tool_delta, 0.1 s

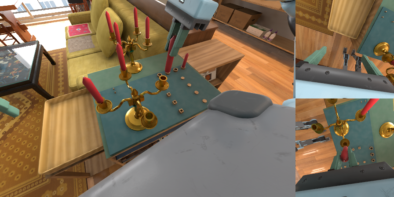R 70 171 303, -21 98 -4, -39 -5 92, 20. L -369 223 93, 0 100 0, 85 0 53, 110. Base. Head -32 54. Camera 528, 0 81 59, 100 0 0

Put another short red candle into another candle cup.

R540462501506502475490 L500500500 B500500500
